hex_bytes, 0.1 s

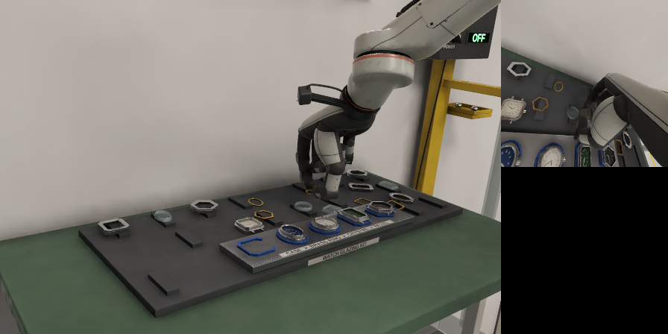R 135 325 887, -1 100 0, -28 -1 96, 13, tips 25 43 154, 25 90 156, 9 63 90, -14 59 80, -31 59 72. Base. Camera 370, 2 30 95, 100 -5 0

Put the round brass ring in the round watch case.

8576B7804800800800FFF8008008008008008008008008007F58187F4800800800800800800
